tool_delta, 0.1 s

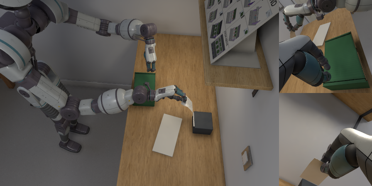R 256 1152 797, 81 58 -8, 57 -82 -6, 0, tips 22 48 153, 30 63 155, 6 64 155. L 68 1208 1081, -1 100 -3, -27 3 96, 5, tips 21 -45 153, 30 -71 155, 6 -71 154. Base. Camera 2220, 0 81 59, 100 0 0

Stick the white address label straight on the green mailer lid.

R534472462500501500500t501515495i499489495m500494497 L495494502498498519495t500496500i500505500m500505500 B500500500
